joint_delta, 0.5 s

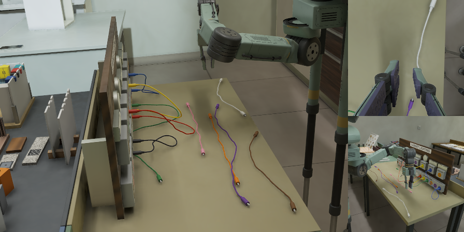R joints -31 102 72 124 -110 -91 -2, 533 -234 140, -1 -11 -99, -100 7 0, 22. Torso joints 618. Base. Camera 837 1567 723, -7 -91 -41, -99 11 -7

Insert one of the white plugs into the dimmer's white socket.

R703468567465563531534513
